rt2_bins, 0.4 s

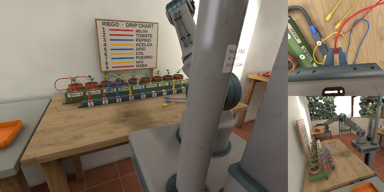R 563 -315 165, 0 -3 -100, -98 20 0, 12. Base. Camera -228 299 367, 88 -30 -36, -32 -95 1

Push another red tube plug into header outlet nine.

0 165 113 130 80 137 207 255 128 128 128
